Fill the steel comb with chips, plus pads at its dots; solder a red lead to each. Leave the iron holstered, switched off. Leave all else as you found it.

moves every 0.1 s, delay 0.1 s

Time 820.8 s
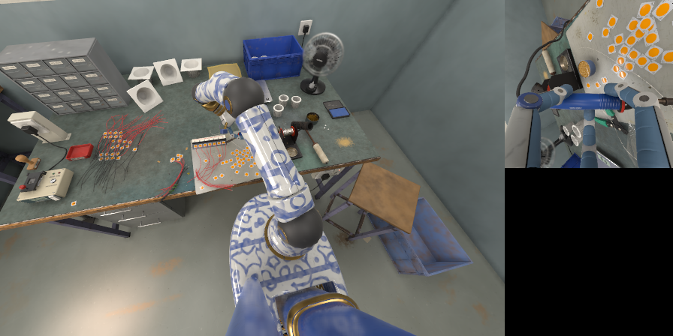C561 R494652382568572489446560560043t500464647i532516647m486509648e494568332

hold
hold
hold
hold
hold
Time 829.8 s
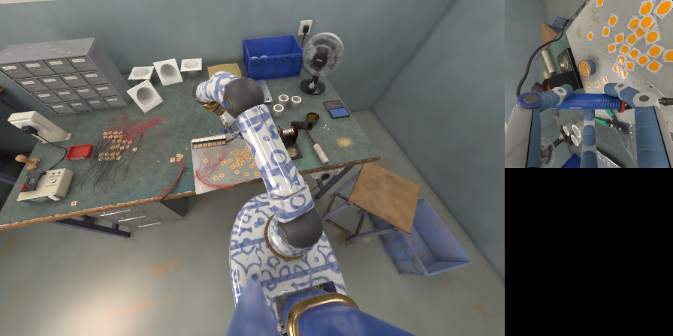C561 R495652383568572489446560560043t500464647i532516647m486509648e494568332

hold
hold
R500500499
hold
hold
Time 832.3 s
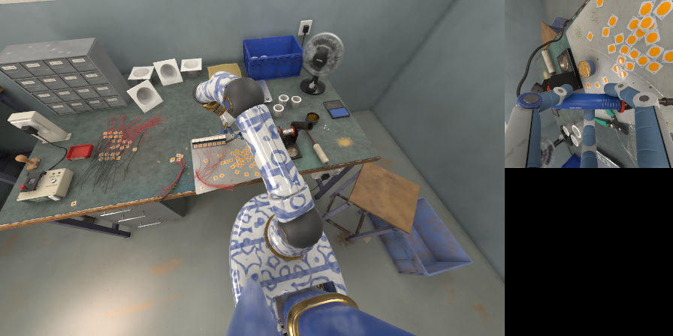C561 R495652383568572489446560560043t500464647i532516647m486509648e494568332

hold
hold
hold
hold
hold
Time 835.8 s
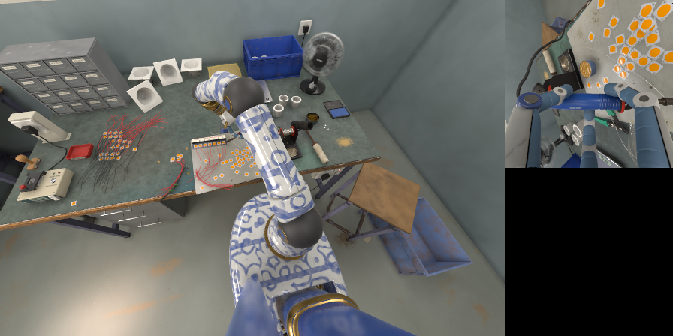C561 R494651382568572489446560560043t500464647i532516647m486509648e494568332

R500500500
hold
R500501500
hold
hold
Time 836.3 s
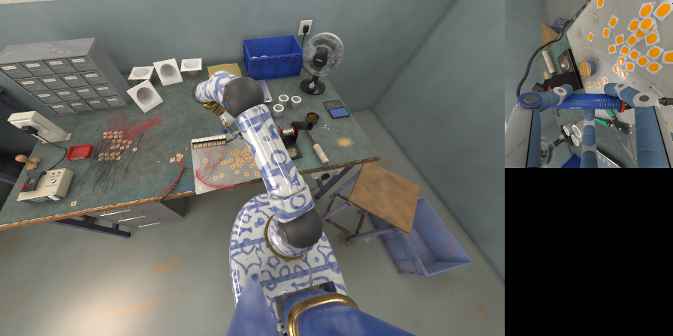C561 R494652382568572489446560560043t500464647i532516647m486509648e494568332

hold
hold
hold
hold
hold
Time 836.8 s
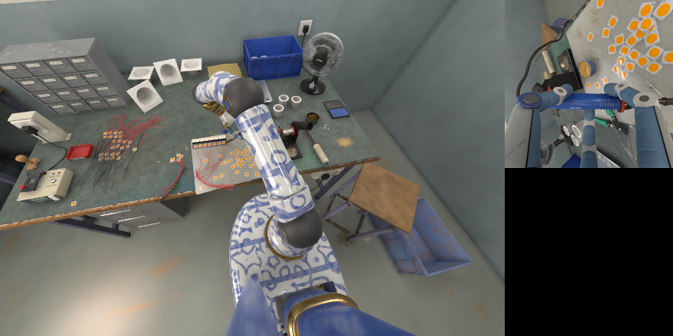C561 R494652382568572489446560560043t500464647i532516647m486509648e494568332

R500500500
hold
hold
hold
hold
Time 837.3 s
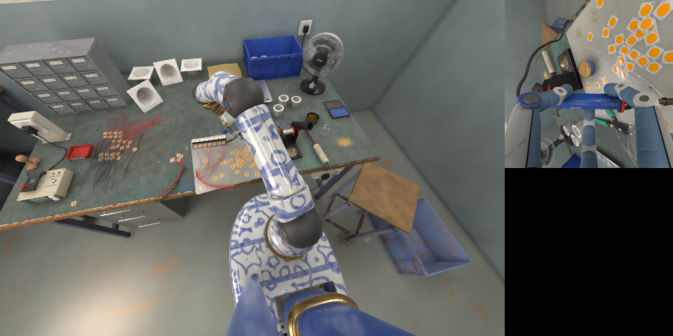C561 R494652382568572489446560560043t500464647i532516647m486509648e494568332

hold
hold
hold
hold
hold
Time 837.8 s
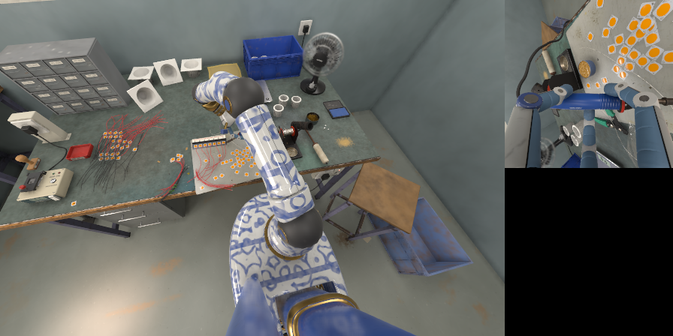C561 R494652382568572489446560560043t500464647i532516647m486509648e494568332

hold
hold
hold
hold
hold
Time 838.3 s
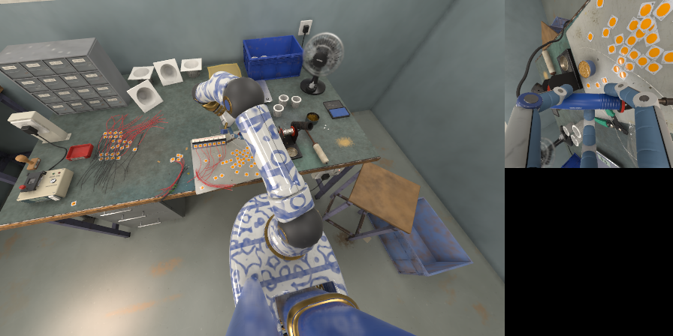C561 R494652382568572489446560560043t500464647i532516647m486509648e494568332

hold
hold
hold
hold
hold
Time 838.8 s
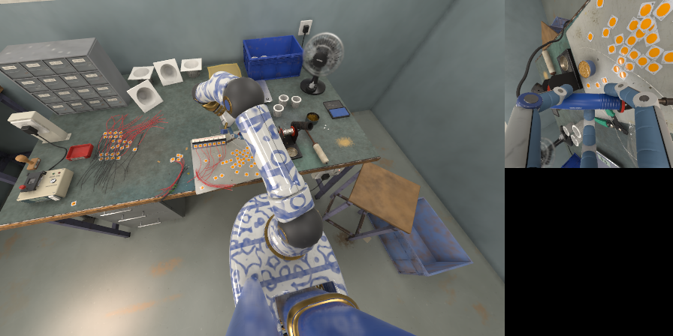C561 R494652382568572489446560560043t500464647i532516647m486509648e494568332

hold
hold
hold
hold
hold
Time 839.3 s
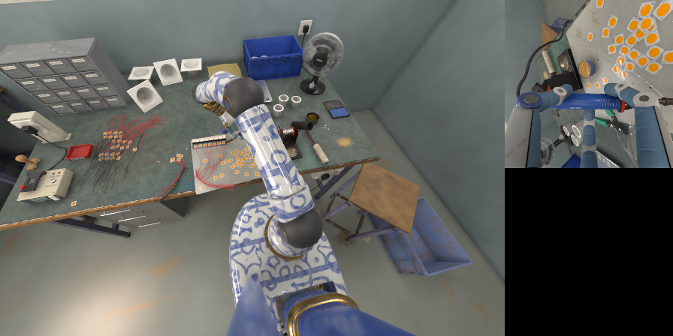C561 R494652382568572489446560560043t500464647i532516647m486509648e494568332

hold
hold
hold
hold
hold
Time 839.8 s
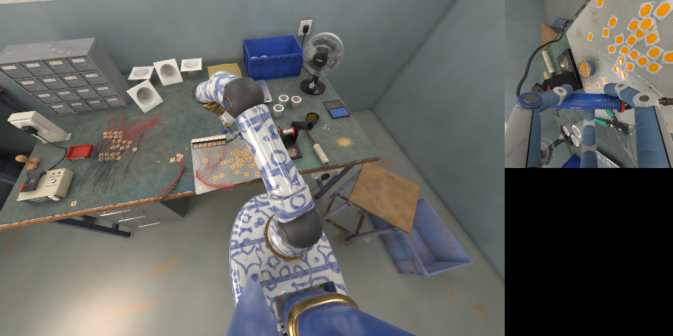C561 R494652382568572489446560560043t500464647i532516647m486509648e494568332

hold
hold
R500497500
R501494500
R503494500
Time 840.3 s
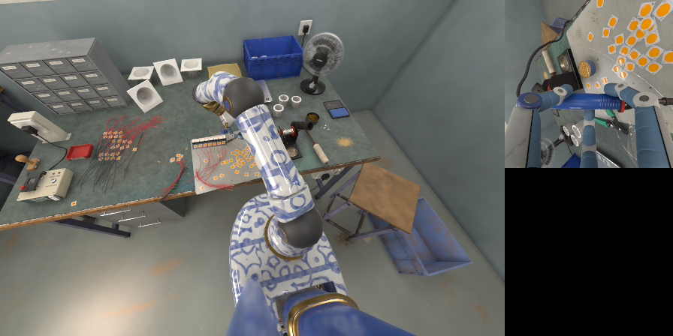C561 R494652382568572489446560559043t500464647i532516647m486509648e494568332

R506496501
R505498501
hold
hold
hold
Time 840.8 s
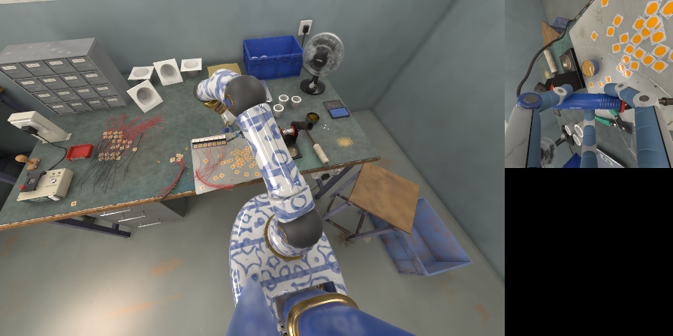C561 R496650383568572489446560560043t500464647i532516647m486509648e495566331

hold
hold
hold
hold
hold
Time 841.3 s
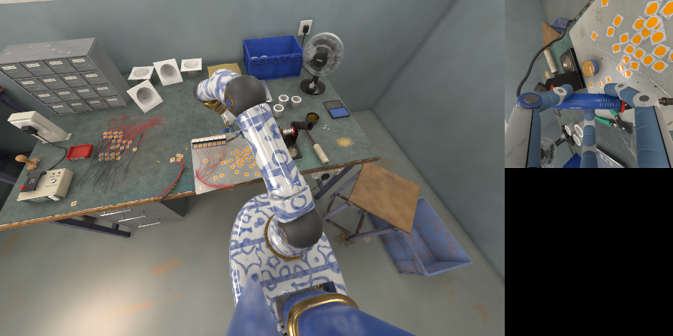C561 R496650383568572489446560560043t500464647i532516647m486509648e495566331

hold
hold
hold
hold
hold
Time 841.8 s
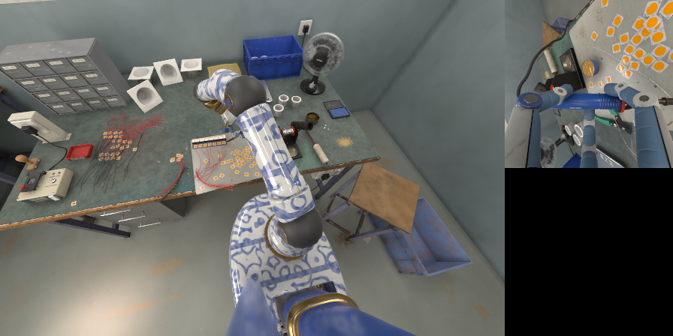C561 R496650383568572489446560560043t500464647i532516647m486509648e495567331

hold
hold
hold
hold
hold
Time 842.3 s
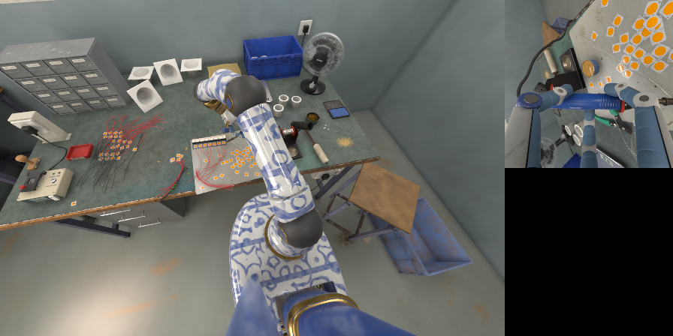C561 R496650383568572489446560560043t500464647i532516647m486509648e495567331

hold
hold
hold
hold
hold
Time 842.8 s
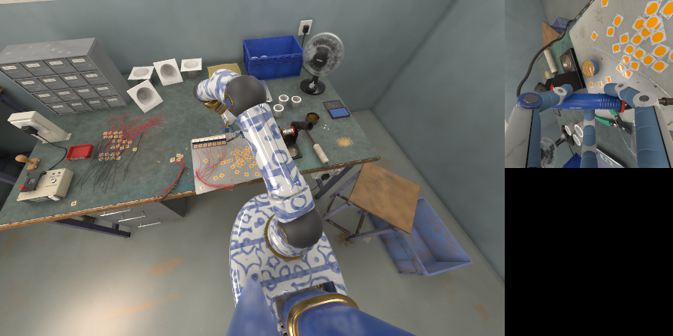C561 R496650383568572489446560560043t500464647i532516647m486509648e495567331

R496500503
R492500505
R493500504
hold
hold
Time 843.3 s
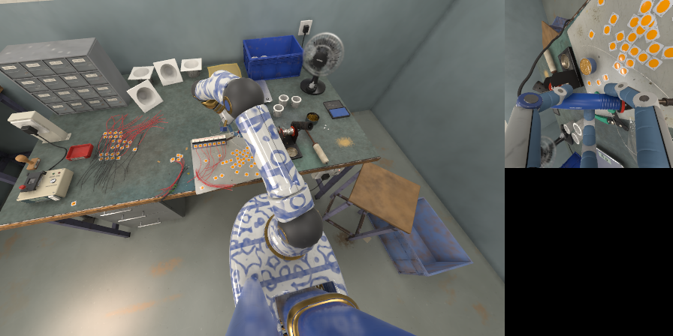C561 R494650384568572489446560560043t500464647i532516647m486509648e494569332

hold
hold
hold
hold
R508492492500504500500
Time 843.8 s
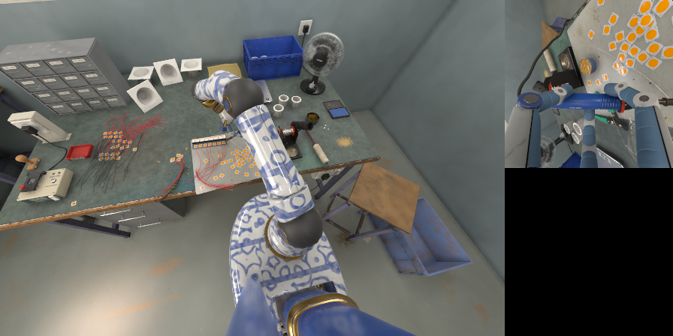C561 R494650384568572489446560560043t500464647i532516647m486509648e494569332

R518485483500509499500
R530480473500514499500
R537480467499517499500
R542480463499519499500
R544483461499519499500
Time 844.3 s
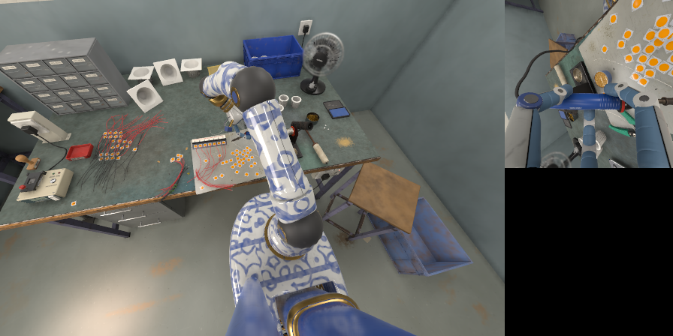C561 R505643374566572478458560568043t500464647i532516647m486509648e501559328

R544489460499521499500
R544494459499523500500
R543498458499525500500
R542501456499526499500
R540508457499527499500
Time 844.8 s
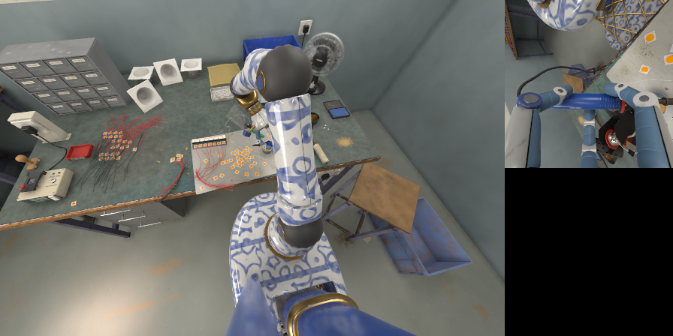C561 R524638354555571457483561578043t500464647i532516647m486509648e515546319

R537516461499525500500
R527523472500519500500
R516525483500512500500
R507516493
R503506498
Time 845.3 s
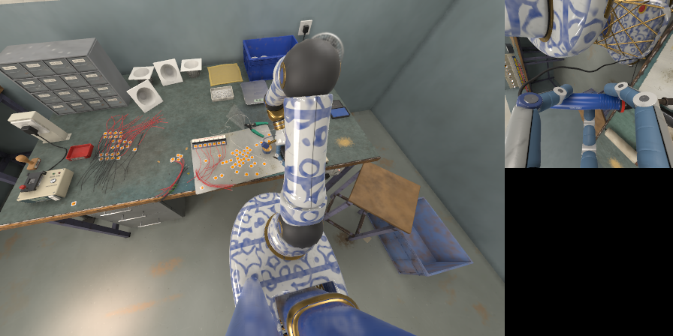C561 R541646335534571438515561578043t500464647i532516647m486509648e523544318

hold
hold
hold
hold
R502502499
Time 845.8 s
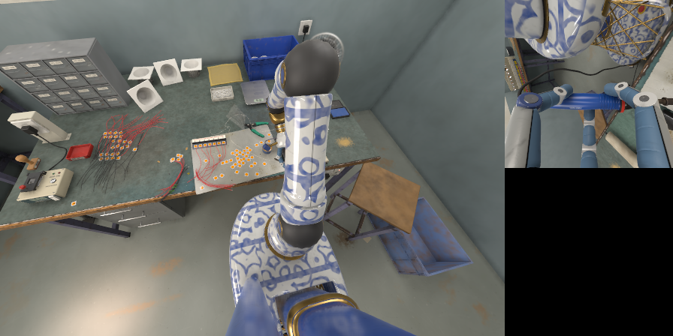C561 R542649334533571437516561577043t500464647i532516647m486509648e523544319

R505505498
R504505499
R501504500
hold
hold
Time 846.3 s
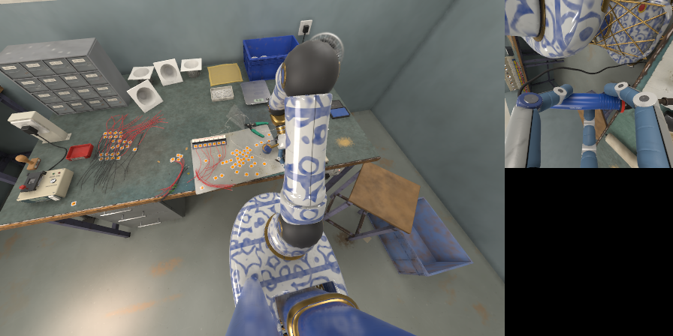C561 R543651334533571437516561577043t500464647i532516647m486509648e524545320

hold
hold
hold
hold
hold
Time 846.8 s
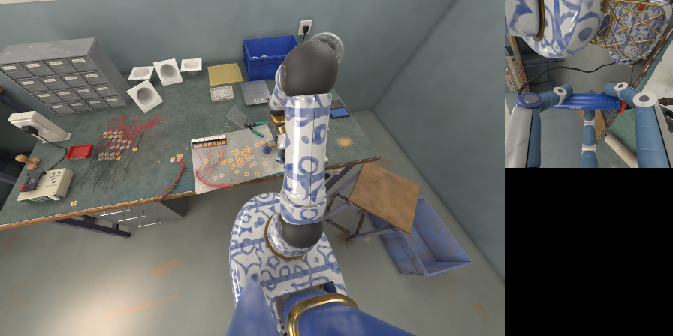C561 R543651334533571437516561577043t500464647i532516647m486509648e524545320

hold
hold
hold
hold
hold
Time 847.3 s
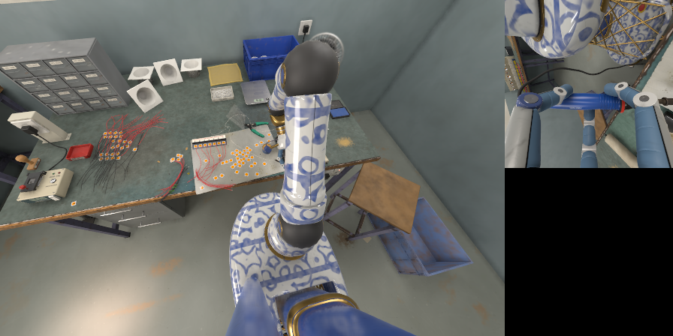C561 R543651334533571437516561577043t500464647i532516647m486509648e524545320

hold
hold
hold
hold
hold
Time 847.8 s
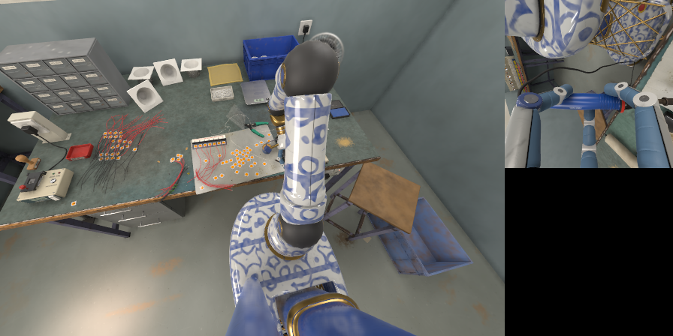C561 R543651334533571437516561577043t500464647i532516647m486509648e524545320

hold
hold
hold
hold
hold
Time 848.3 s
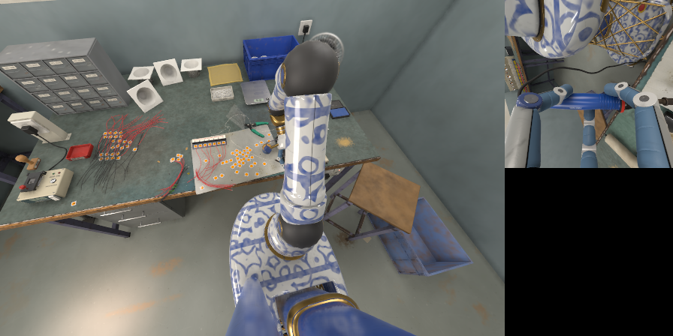C561 R543651334533571437516561577043t500464647i532516647m486509648e524545320

hold
hold
hold
hold
hold
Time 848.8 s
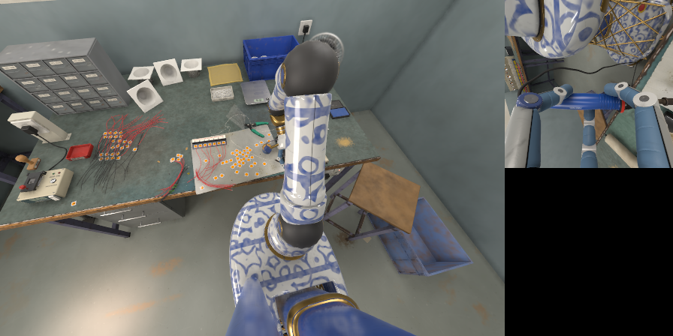C561 R543651334533571437516561577043t500464647i532516647m486509648e524545320

hold
hold
hold
hold
hold
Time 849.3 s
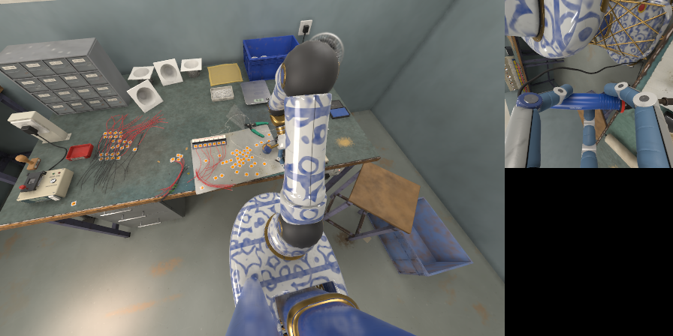C561 R543651334533571437516561577043t500464647i532516647m486509648e524545320

hold
hold
hold
hold
hold
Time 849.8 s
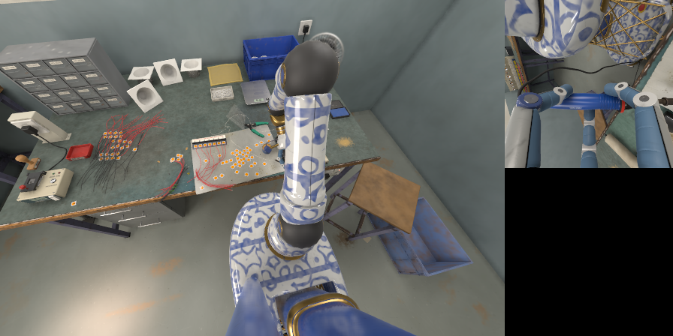C561 R543651334533571437516561577043t500464647i532516647m486509648e524545320

hold
hold
hold
hold
R500500500
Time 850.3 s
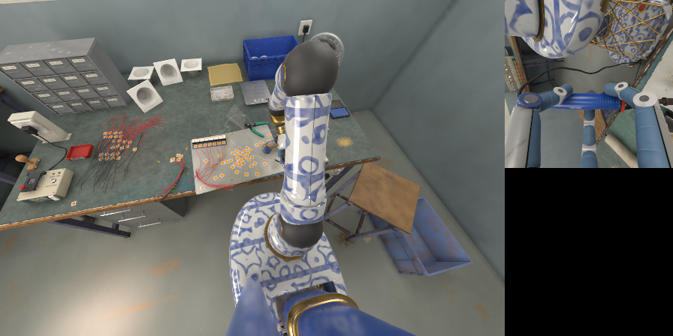C561 R543651334533571437516561577043t500464647i532516647m486509648e524545320

R500501500
hold
hold
hold
hold
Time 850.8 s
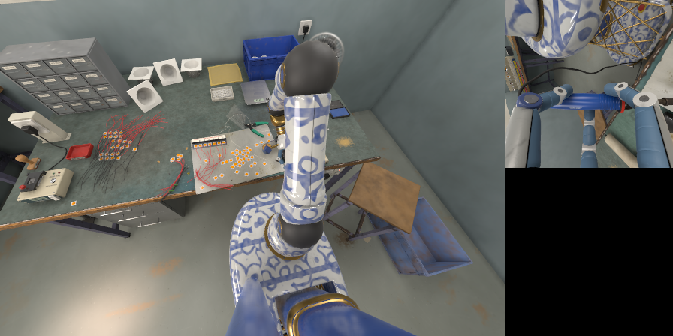C561 R543652334533571437516561577043t500464647i532516647m486509648e524545320

hold
hold
hold
hold
hold
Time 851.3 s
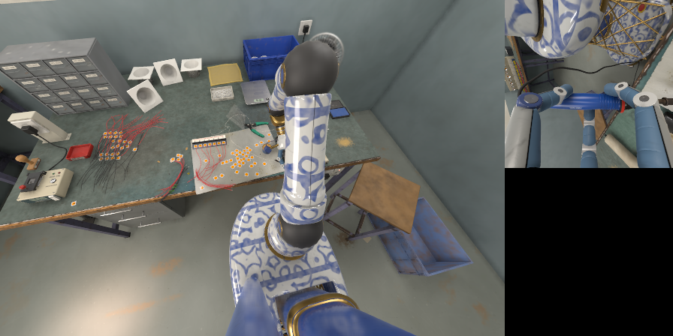C561 R543652334533571437516561577043t500464647i532516647m486509648e524545320

hold
hold
hold
hold
hold
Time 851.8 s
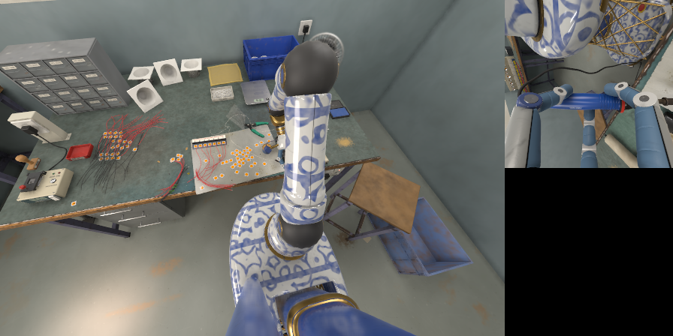C561 R543652334533571437516561577043t500464647i532516647m486509648e524545320

hold
hold
hold
R501491500
R500482501
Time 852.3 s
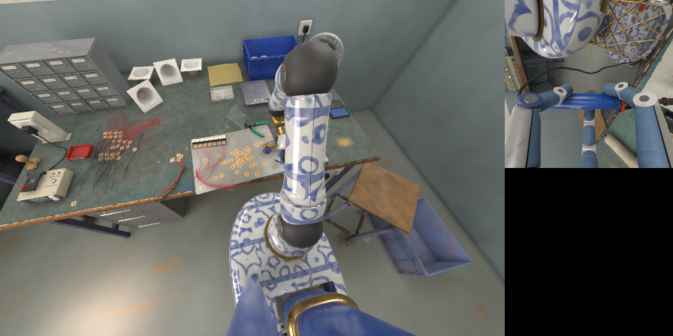C561 R543652334533571437516561577043t500464647i532516647m486509648e524545320

R494476508
R487476518
R481483526
R480493529
R482502525
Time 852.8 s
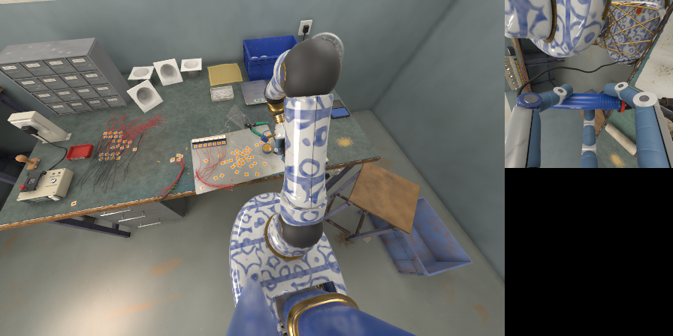C561 R539641340533571438516561578043t500464647i532516647m486509648e523544318

R487507519
R493509510
R498509504
R500506500
hold
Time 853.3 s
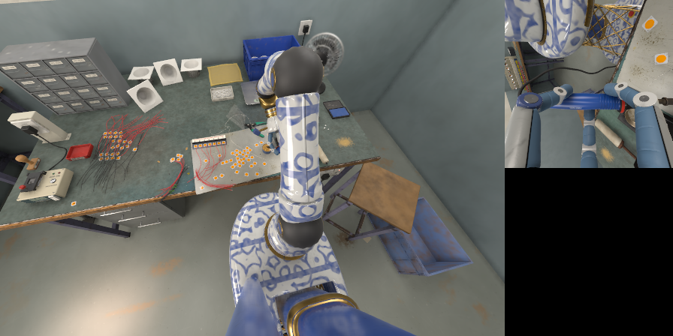C561 R533645349533571437516561577043t500464647i532516647m486509648e520550325

hold
hold
hold
hold
hold
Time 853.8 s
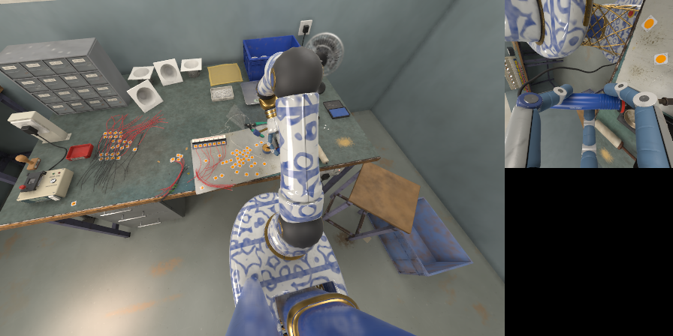C561 R533645348533571437516561577043t500464647i532516647m486509648e520550325

hold
hold
hold
hold
hold
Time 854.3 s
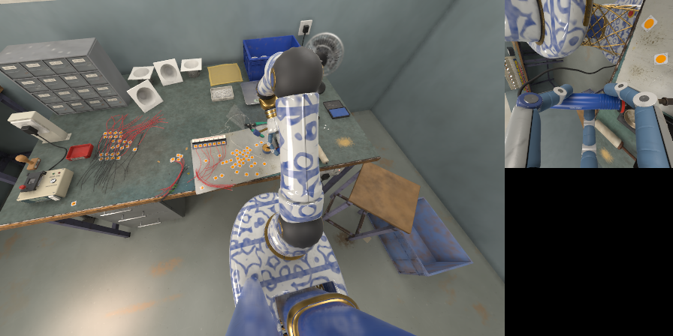C561 R533645348533571437516561577043t500464647i532516647m486509648e520550325

R497488503500497500500
R492479508500492500500
R479482519500481500500
R466492530500471500500e480508504
R457498536500467500500
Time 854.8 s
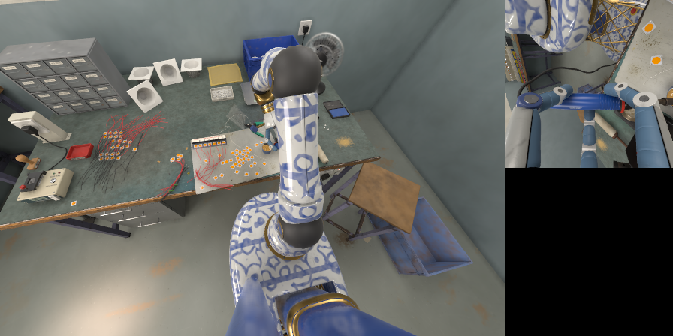C561 R531640351538571440510561579043t500464647i532516647m486509648e517549323

R456500535500469500500
R457505533501472500500
R457510532501474500500
R458516531500476501500
R460520529500478501500
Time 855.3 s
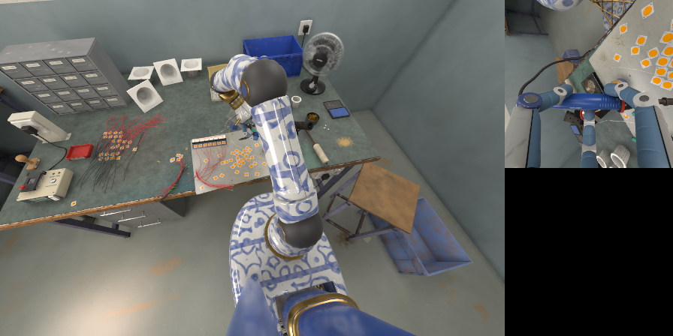C561 R511640369563571468469561573043t500464647i532516647m486509648e504557327

R468521524501483501500
R477519517501488501500
R489512509501493501500
R496505503
hold
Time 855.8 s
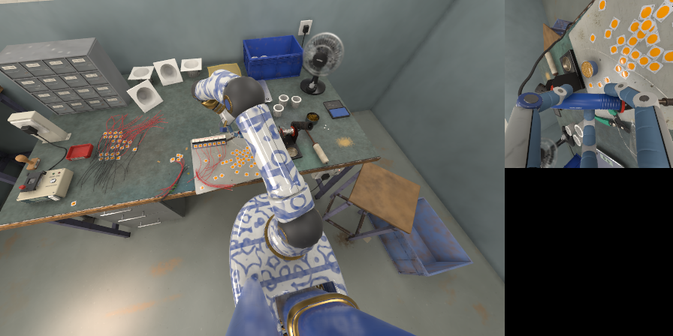C561 R494650382568572489447560560043t500464647i532516647m486509648e495567331

hold
hold
hold
R501502499
R502504499
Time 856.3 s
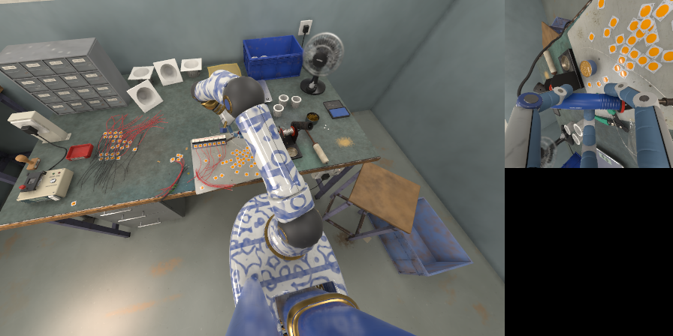C561 R494650382568572489446559560043t500464647i532516647m486509648e494567331

hold
hold
hold
hold
hold
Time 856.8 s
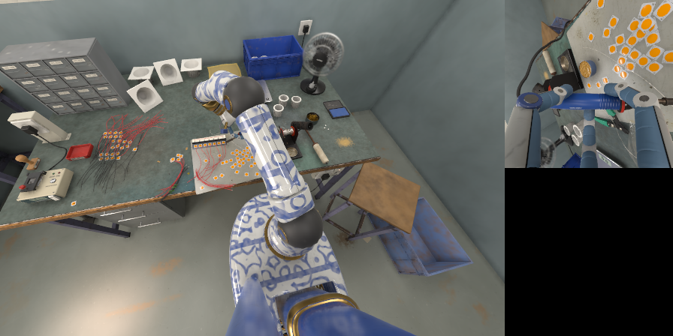C561 R495651382568572489446559560043t500464647i532516647m486509648e495567331

hold
hold
hold
hold
hold
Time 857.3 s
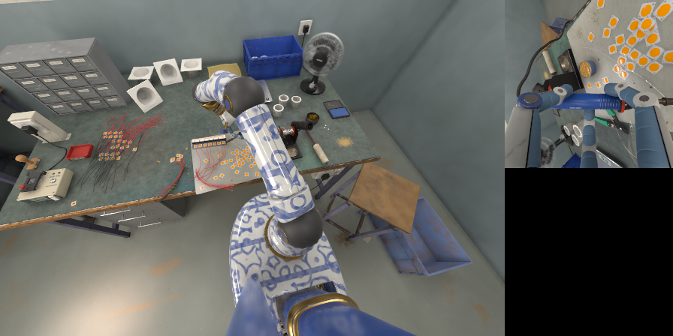C561 R495651382568572489446559560043t500464647i532516647m486509648e495567331

hold
hold
hold
hold
R500500500
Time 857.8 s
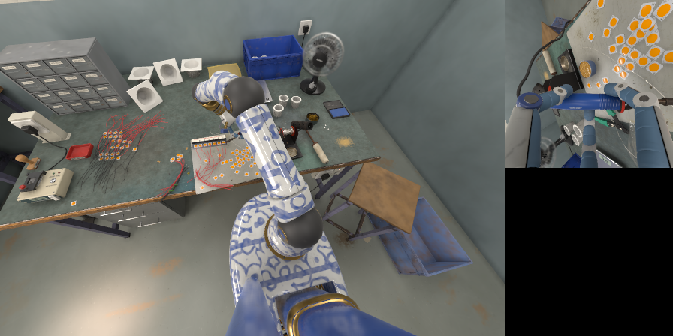C561 R495651382568572489446559560043t500464647i532516647m486509648e495567331

R500501500
hold
R500501500
hold
hold
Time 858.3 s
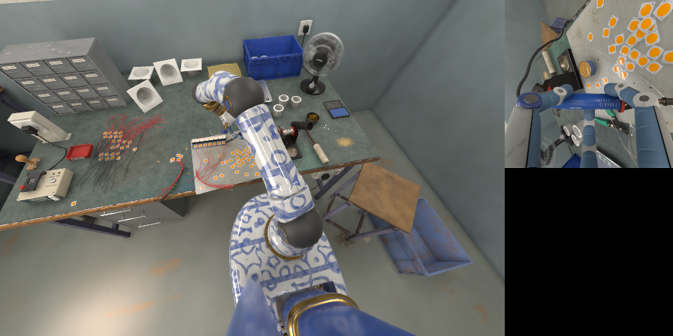C561 R495651382568572489446559560043t500464647i532516647m486509648e494568331

R500500500
hold
hold
hold
hold
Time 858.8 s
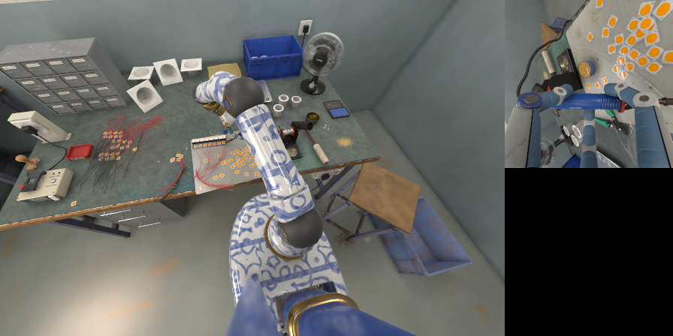C561 R495652382568572489446559560043t500464647i532516647m486509648e494568332

hold
hold
hold
hold
hold
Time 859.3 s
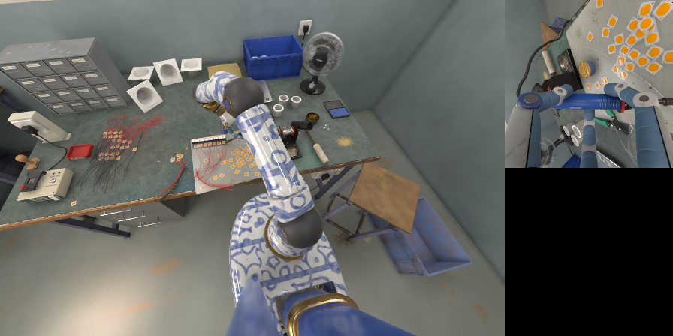C561 R495652382568572489446559560043t500464647i532516647m486509648e494568332

hold
hold
hold
hold
hold
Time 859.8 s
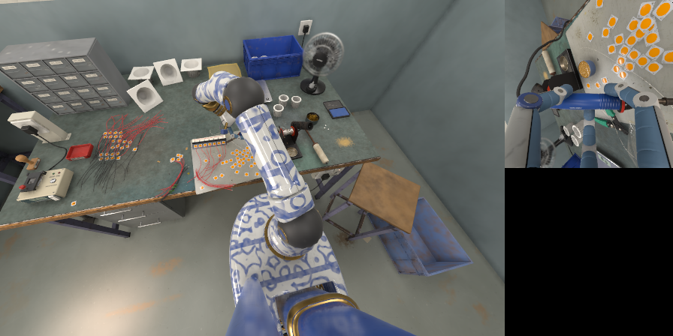C561 R495652382568572489446559560043t500464647i532516647m486509648e494568332

hold
hold
hold
hold
hold
